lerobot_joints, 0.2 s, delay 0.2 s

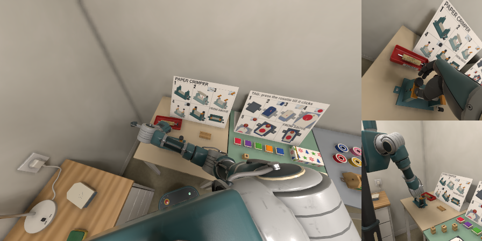R joints 20 8 -51 95 -17 -103 88, 477 -12 107, 0 0 -100, 72 -69 0, 35, tips 14 22 125, 24 73 126, 6 71 126, -10 42 60, -22 41 55. Torso joints 871. Base. Head -17 57. Camera 120 -22 779, 52 -16 -84, -29 -96 0
{"j1.pos": 20.5, "j2.pos": 7.9, "j3.pos": -51.1, "j4.pos": 94.6, "j5.pos": -17.1, "j6.pos": -102.9, "j7.pos": 88.3, "grip.pos": 36, "thumb_x.pos": 14.1, "thumb_y.pos": 22.1, "thumb_z.pos": 124.8, "index_x.pos": 23.8, "index_y.pos": 72.6, "index_z.pos": 125.8, "middle_x.pos": 6.2, "middle_y.pos": 71.4, "middle_z.pos": 125.6, "ring_x.pos": -10.3, "ring_y.pos": 41.9, "ring_z.pos": 60.2, "little_x.pos": -22.3, "little_y.pos": 40.6, "little_z.pos": 54.9, "t1.pos": 871.0, "forward.pos": 0.0, "left.pos": 0.0, "turn_left.pos": 0.0, "pan.pos": -16.8, "tilt.pos": 57.3}

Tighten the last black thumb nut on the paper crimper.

{"j1.pos": 21.0, "j2.pos": 11.2, "j3.pos": -51.5, "j4.pos": 104.7, "j5.pos": -15.8, "j6.pos": -105.8, "j7.pos": 83.9, "grip.pos": 53, "thumb_x.pos": 15.3, "thumb_y.pos": 12.5, "thumb_z.pos": 124.7, "index_x.pos": 24.0, "index_y.pos": 80.7, "index_z.pos": 125.8, "middle_x.pos": 6.6, "middle_y.pos": 81.6, "middle_z.pos": 125.7, "ring_x.pos": -10.3, "ring_y.pos": 39.9, "ring_z.pos": 64.2, "little_x.pos": -21.1, "little_y.pos": 38.7, "little_z.pos": 59.0, "t1.pos": 870.8, "forward.pos": 0.2, "left.pos": 0.0, "turn_left.pos": 0.0, "pan.pos": -16.8, "tilt.pos": 57.3}
